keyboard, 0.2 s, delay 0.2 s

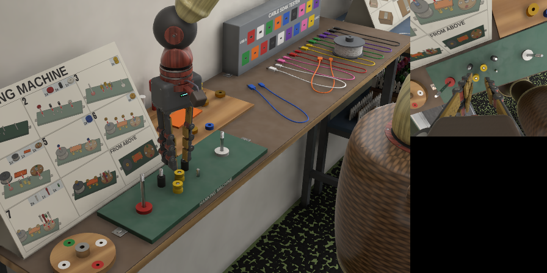R -57 666 1062, -1 100 0, 81 0 58, 30. Base. Camera 761, 0 51 86, 100 0 0

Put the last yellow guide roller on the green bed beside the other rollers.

> d4 r3 w48 i1 q2
